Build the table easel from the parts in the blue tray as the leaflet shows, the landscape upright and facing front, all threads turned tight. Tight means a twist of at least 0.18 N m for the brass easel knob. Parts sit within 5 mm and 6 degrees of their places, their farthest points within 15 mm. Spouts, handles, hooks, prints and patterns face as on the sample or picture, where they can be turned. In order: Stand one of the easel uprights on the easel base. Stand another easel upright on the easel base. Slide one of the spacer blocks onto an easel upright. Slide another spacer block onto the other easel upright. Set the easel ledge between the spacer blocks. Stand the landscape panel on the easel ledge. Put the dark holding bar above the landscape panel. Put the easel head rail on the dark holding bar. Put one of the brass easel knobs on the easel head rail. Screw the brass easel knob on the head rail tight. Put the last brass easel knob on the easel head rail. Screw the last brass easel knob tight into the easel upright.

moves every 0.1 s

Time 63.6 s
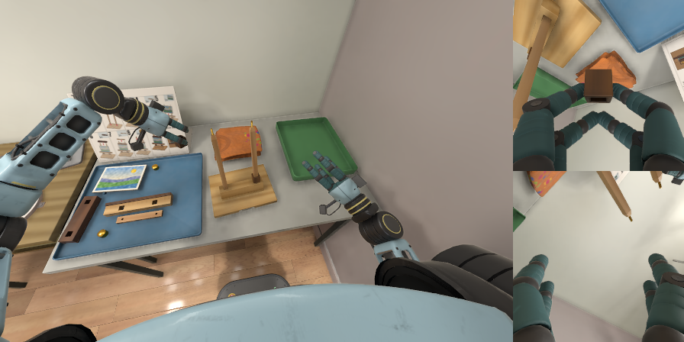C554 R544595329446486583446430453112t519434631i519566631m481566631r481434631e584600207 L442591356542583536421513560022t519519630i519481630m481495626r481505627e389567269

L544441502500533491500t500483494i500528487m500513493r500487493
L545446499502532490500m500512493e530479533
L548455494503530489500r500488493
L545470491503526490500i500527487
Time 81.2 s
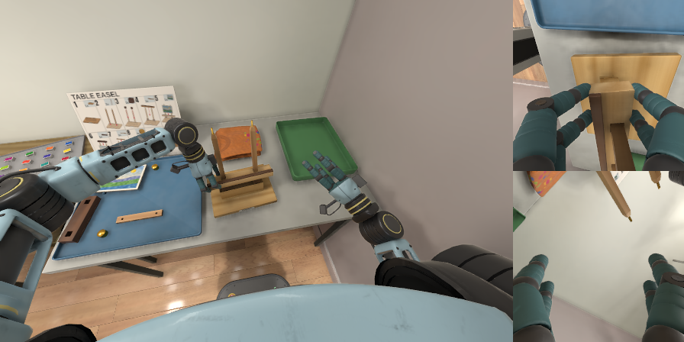C554 R544595329446486583446430453112t519434631i519566631m481566631r481434631e584600207 L462629330521597485482519596040t519542631i519485630m481489630r481546632e401567280

hold
hold
hold
Lt500509500i500509495m500511493r500505500
Lt500525497i500491499m500493498r500512499
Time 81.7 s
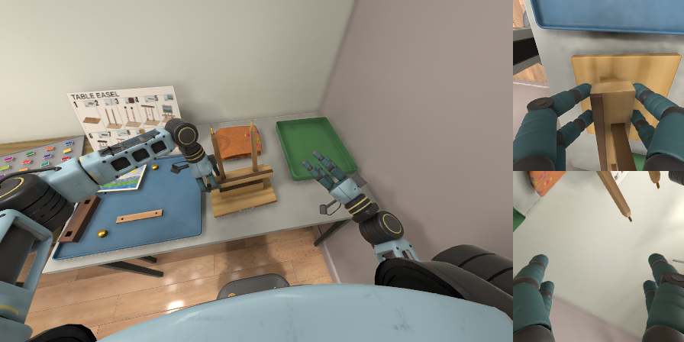C554 R544595329446486583446430453112t519434631i519566631m481566631r481434631e584600208 L462629330521597485482519596044t519547631i519487629m481490629r481549632e401567281

Lt500528494i500491499r500513498
Lt500521495i500489501m500492499r500512498
L500500499t500498501m500489501r500503500
Lt500488504i500498501m500493502r500497500
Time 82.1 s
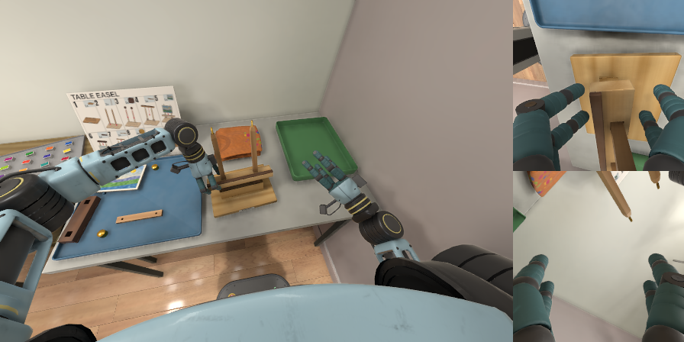C554 R544595329446486583446430453112t519434631i519566631m481566631r481434631e584600207 L462629330521597485482519596074t519566628i519476630m481479629r481560631e401567280

Lt499486504i500501502m500496503r500495501
Lm500500502r500496500
Li500501501
Lt500498500
Lt500499500
hold
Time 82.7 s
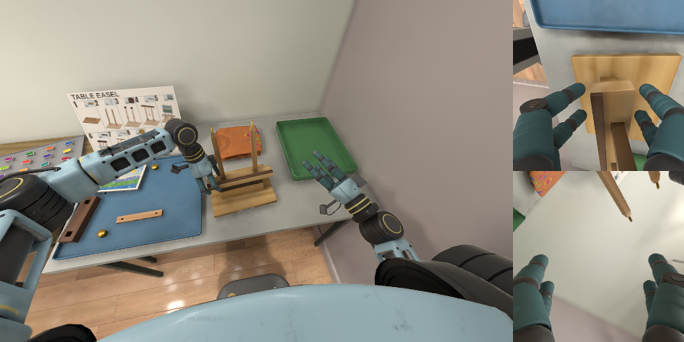C554 R544595329446486583446430453112t519434631i519566631m481566631r481434631e584600207 L462629330521597485482519596061t518555631i519477631m481478631r481555631e401567280

hold
R500501497 L499495500
R501503496 L496490500
R501504495 L491482500500501500500
R501504495 L484477498
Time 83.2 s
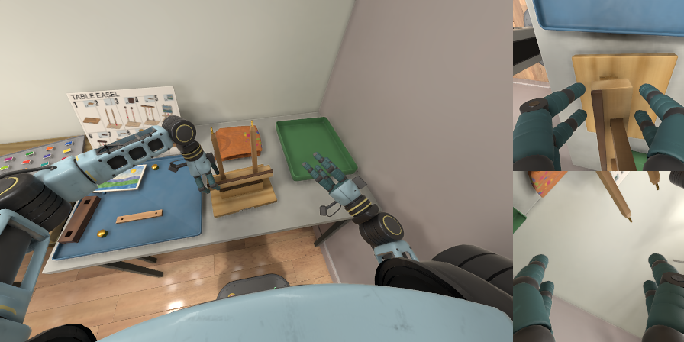C554 R544596328446486583446430453112t519434631i519566631m481566631r481434631e583600206 L460626330521597485482519597061t518555631i519477631m481478631r481555631e400566280

L476474494
L469475490
L469481488
R500499499 L475488489
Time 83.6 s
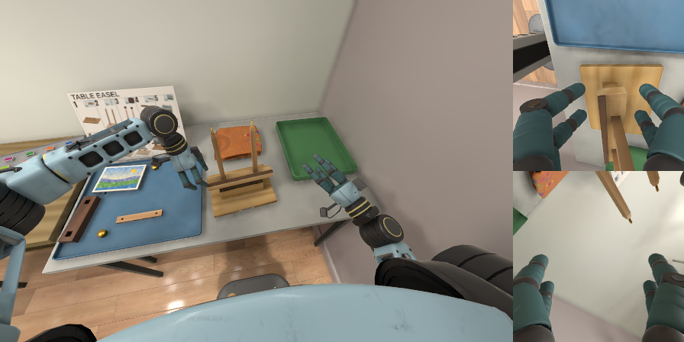C554 R545597328446486583446430453112t519434631i519566631m481566631r481434631e582600206 L451618328521597486482518597061t518555631i519477631m481478631r481555631e393563275

L485493492
hold
hold
hold
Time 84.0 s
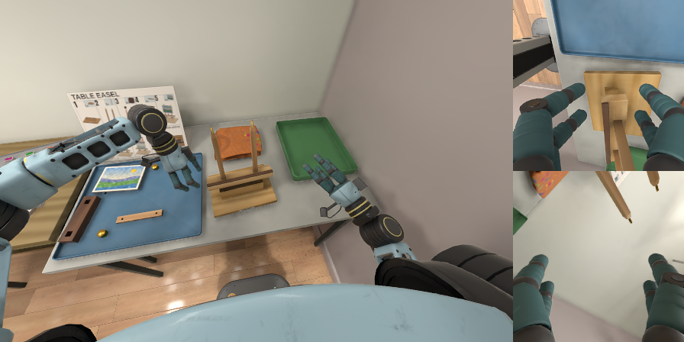C554 R545597328446486583446430453112t519434631i519566631m481566631r481434631e582600206 L447616326521597485483519597061t518555631i519477631m481478631r481555631e390562273

hold
L500500499
hold
R501500499
L500500499
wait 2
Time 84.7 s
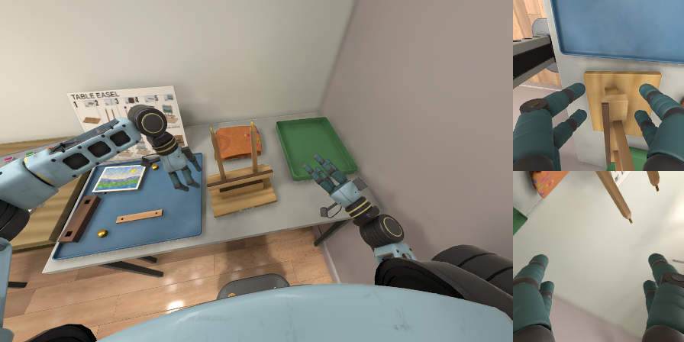C554 R545597328446486583446430453112t519434631i519566631m481566631r481434631e582600206 L447617326521597485483519597061t518555631i519477631m481478631r481555631e391562273

R501499493e490499494 L500500499
R503499485e480497486
R504499476e471493478
R505500471e466490475
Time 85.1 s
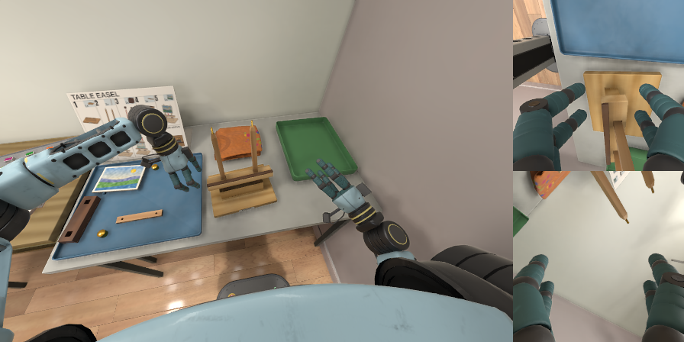C554 R546597322446486583446430453112t519434631i519566631m481566631r481434631e576598201 L447617326521597485483519597061t518555631i519477631m481478631r481555631e390562273

R504500472e465489478
R504500477e468491484
R502500486
hold
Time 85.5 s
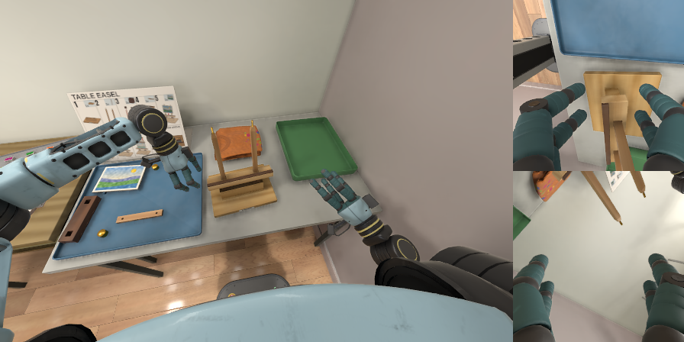C554 R547597316446486583446430453112t519434631i519566631m481566631r481434631e566595195 L447617326521597485483519597061t518555631i519477631m481478631r481555631e391562273

hold
R501499499
hold
hold
B501506500
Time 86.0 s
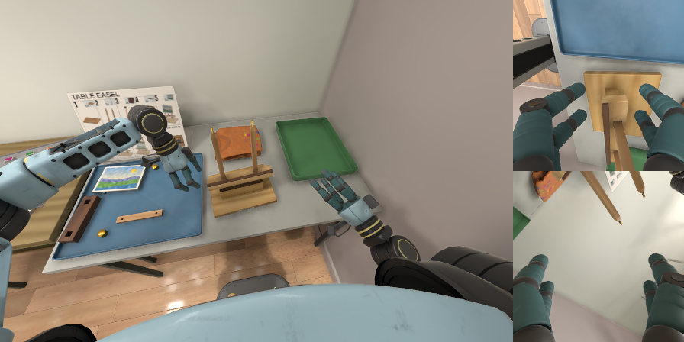C554 R547597315446486583446430453112t519434631i519566631m481566631r481434631e565595195 L447617326521597485483519597061t518555631i519477631m481478631r481555631e391562273

B502515500
B504526500
B506536500
R496499499500500500500 B507546500
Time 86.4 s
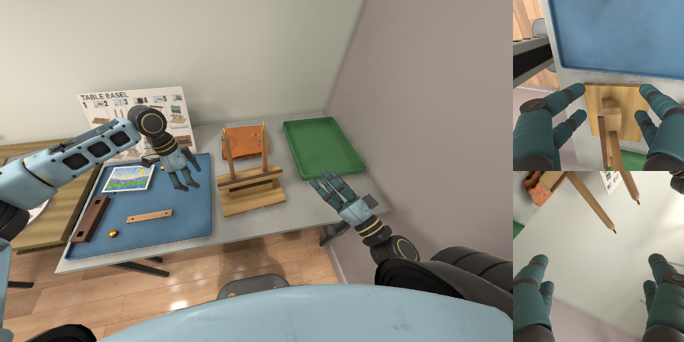C554 R546597316446485583446430452112t519434631i519566631m481566631r481434631e566595195 L446617326521597485483519597061t518555631i519477631m481478631r481555631e392562273

B508553500
B509559500
B510563500
B510565500
